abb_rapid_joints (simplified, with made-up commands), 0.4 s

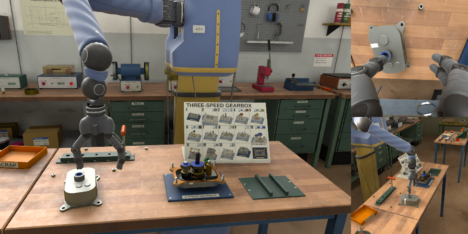R joints 100 45 -131 83 -57 11 34, 832 -473 116, 0 1 -100, -7 100 1, 111, tips 0 -68 176, 15 66 178, -15 66 178. Torso joints 905. Base. Camera 1659 -272 552, -95 6 -31, 6 100 2
MoveAbsJ [99.9,45.3,-130.8,82.6,-56.8,11.0,34.3], v10, fine, tool0;
g_MoveTo 111.1;
Set_thumb [0.0,-67.6,176.4];
Set_index [15.2,66.0,178.0];
Set_middle [-15.2,66.2,177.9];
Set_torso [905.0];
Set_base [0.0,0.0,0.0];

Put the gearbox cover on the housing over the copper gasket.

MoveAbsJ [93.8,48.3,-124.3,75.5,-60.1,9.4,15.6], v200, fine, tool0;
g_MoveTo 111.2;
Set_thumb [0.0,-67.9,176.3];
Set_index [15.2,66.2,178.2];
Set_middle [-15.2,67.1,177.6];
Set_torso [908.3];
